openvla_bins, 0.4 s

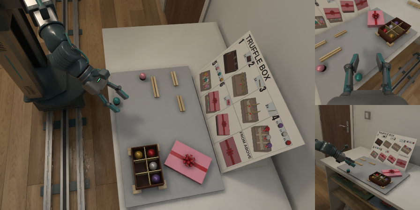R -131 -9 822, 67 62 41, -43 78 -46, 48. Camera 837, 9 -47 -88

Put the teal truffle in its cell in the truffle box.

115 112 152 127 131 130 127
